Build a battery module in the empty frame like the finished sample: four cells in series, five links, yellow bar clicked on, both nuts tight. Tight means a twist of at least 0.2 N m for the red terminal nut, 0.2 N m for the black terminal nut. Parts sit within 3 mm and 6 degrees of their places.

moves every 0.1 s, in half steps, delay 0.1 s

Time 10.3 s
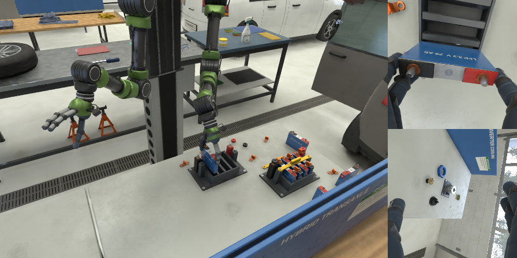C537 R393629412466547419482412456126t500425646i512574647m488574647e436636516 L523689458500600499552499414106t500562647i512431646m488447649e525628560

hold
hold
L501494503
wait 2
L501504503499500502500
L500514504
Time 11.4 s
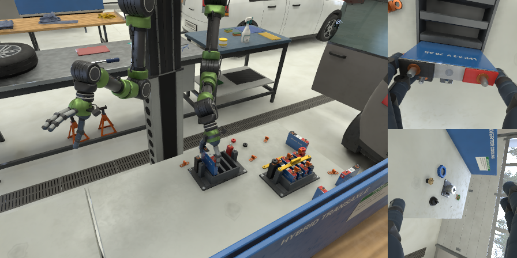C537 R393630412466547419482412456126t500425646i512574647m488574647e436636516 L523694458499600499552500415106t500562647i512431646m488447649e525628559

L501554503
L501548503
L501530503
hold
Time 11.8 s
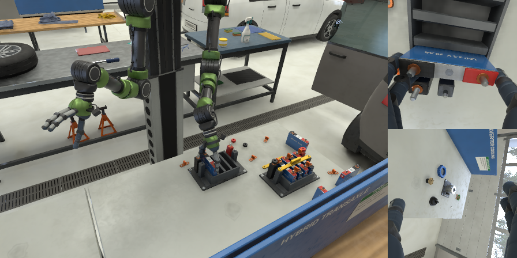C537 R393630412466547419482412456126t500425646i512574647m488574647e436636516 L523702458499600499552500415106t500562647i512431647m488447649e525627558

L499502502
hold
hold
hold
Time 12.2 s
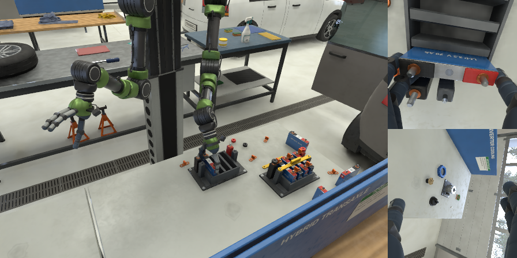C537 R393630412466547419482412456126t500425646i512574647m488574647e436636516 L523703458499600499552500415106t500562647i512431647m488447649e525627558

L501498503t500492501i500515503
L501496503500498500500t500501500i500500501
Lt500501500i500499500m500498500
L500492504t500502500i500498500m500497500
L500486504t500503500i500498500m500495500
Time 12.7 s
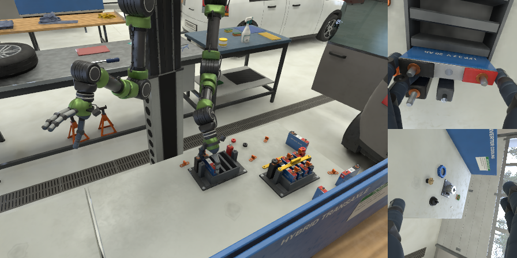C537 R393630412466547419482412456126t500425646i512574647m488574647e436636516 L523703458499600499553500415111t500564646i512428646m488446649e525627557

L500478504t500508500i500498500m500487500
L500472504t500508500m500481498
L500470504t500506500m500483497
L500478504t500503499m500493497
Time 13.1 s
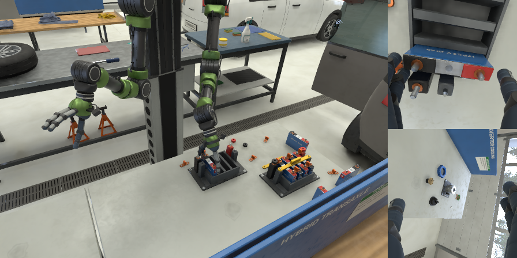C537 R393630412466547419482412456126t500425646i512574647m488574647e436636516 L523699458499600499553500415126t500573646i512426646m488427648e525628558

Li500500501m500499499
Lt500501499
hold
hold
L511486511500496500500t500492500i500509500m500508500
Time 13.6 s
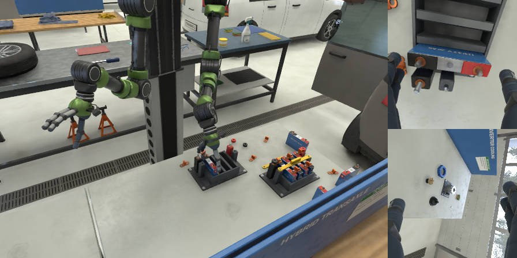C537 R393630412466547419482412456126t500425646i512574647m488574647e436636516 L523698458499600499553500415126t500575645i512426647m488426647e525628559

L525472523500488500500t500488500i500512500m500512500
L552454548500472500500t500488500i500510499
R500496504 L577444571500458500500t500489500i500510499m500510499
L600448592500446500500t500489500i500511500m500510500
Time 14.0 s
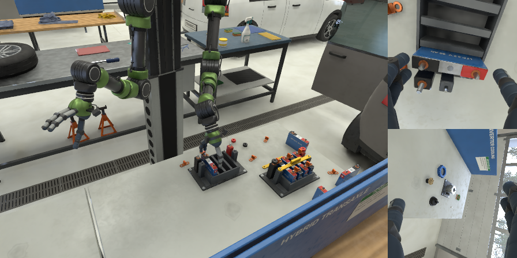C537 R392630412466547419482412456126t500425646i512574647m488574647e436636516 L528693462499600499560500420107t500562646i512438647m488438647e527630564

L613460603500440500500t500489500i500512500m500511500
L619472610502436501500t500489500i500512500m500511500
L622482612502434501500t500489500i500512500m500511500
L622488612502432501500t500489500i500512500m500511500
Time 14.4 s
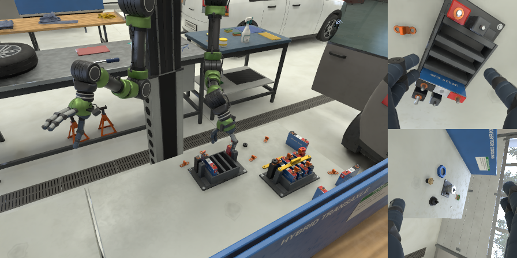C537 R393629412466547419482412456126t500425646i512574647m488574647e436636516 L545687478499600499582500443080t500549646i512452647m488451647e531634577

L624492612503432499500t500489500i500512500m500511500
L624494612503432499500t500488500i500512500m500511500
L624496614503434499500t500488500i500512500m500512500
L624496614503432499500t500493500i500502500m500508500
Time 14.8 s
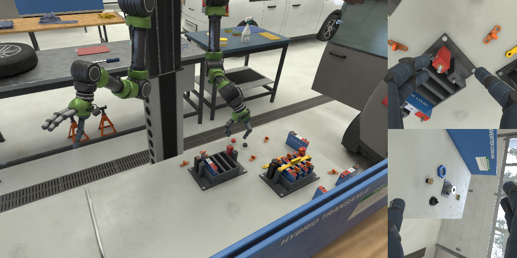C537 R392629412466547419482412456126t500425646i512574647m488574647e436636516 L564686495498600499597501476053t500535646i512466647m488464647e533636586

L624496612503432499500t500494499i500505499m500505499
L624498612503432499500t500496500i500504500m500504500
L624498612503434499500t500494499i500505499m500504499
L624498612503434499500t500488497i500509498m500510498
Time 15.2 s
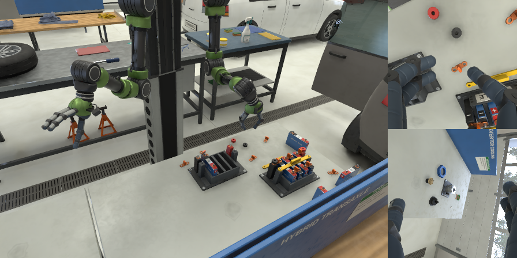C537 R392629412466547419482412456126t500425646i512574647m488574647e436636516 L584685513499600499599502513039t500528646i512472646m488471647e534637591

L624498612503432499500t500497500i500502500m500502500
L624498612503432499500t500503501i500499501
L624498612501432498500
L624498612501432498500
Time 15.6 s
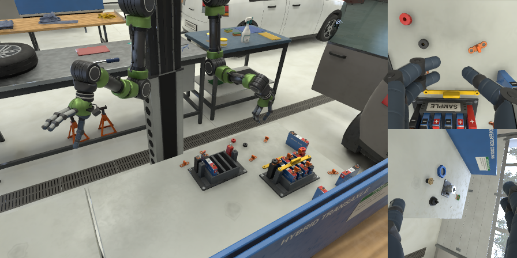C537 R393629412466547419482412456126t500425646i512574647m488574647e436636516 L603685530499600499588502548032t500524645i512475646m488475646e537637591

L626498613503434499500t500502500
L626498613503434499500
L624498612503434499500
L622498612503434499500
